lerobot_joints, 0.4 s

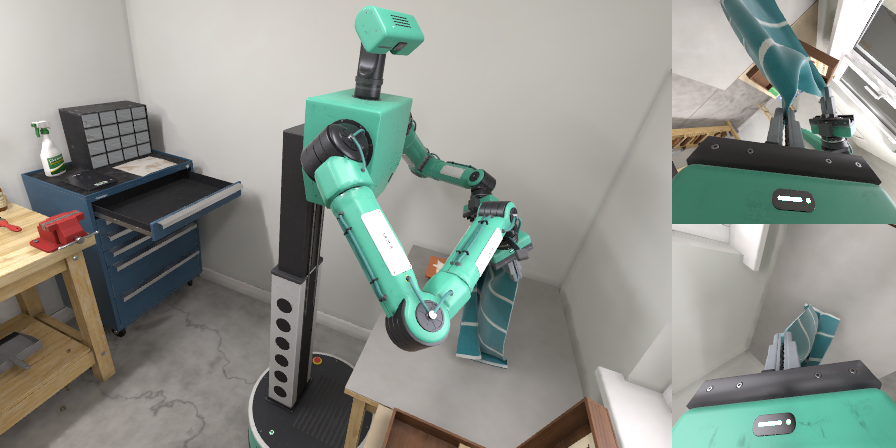R joints 50 27 -62 118 37 -88 -56, 558 -28 1215, 48 25 -84, -64 -56 -53, 3. L joints 18 56 -32 128 87 -52 -92, 450 141 1228, 19 -82 -55, 64 -32 70, 5. Torso joints 937. Base. Camera 384 -972 1740, -32 82 -47, 91 41 10
{"right_j1.pos": 50.2, "right_j2.pos": 27.3, "right_j3.pos": -62.4, "right_j4.pos": 117.9, "right_j5.pos": 36.8, "right_j6.pos": -87.5, "right_j7.pos": -56.4, "right_grip.pos": 3, "left_j1.pos": 17.5, "left_j2.pos": 55.7, "left_j3.pos": -31.8, "left_j4.pos": 128.0, "left_j5.pos": 87.3, "left_j6.pos": -52.2, "left_j7.pos": -92.0, "left_grip.pos": 4, "t1.pos": 936.9, "forward.pos": 0.0, "left.pos": 0.0, "turn_left.pos": 0.0}

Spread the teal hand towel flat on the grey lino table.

{"right_j1.pos": 47.3, "right_j2.pos": 29.9, "right_j3.pos": -57.0, "right_j4.pos": 125.5, "right_j5.pos": 32.8, "right_j6.pos": -90.0, "right_j7.pos": -43.6, "right_grip.pos": 0, "left_j1.pos": 24.6, "left_j2.pos": 54.4, "left_j3.pos": -31.3, "left_j4.pos": 124.2, "left_j5.pos": 94.5, "left_j6.pos": -59.4, "left_j7.pos": -96.2, "left_grip.pos": 0, "t1.pos": 936.9, "forward.pos": 0.2, "left.pos": 0.1, "turn_left.pos": 0.0}
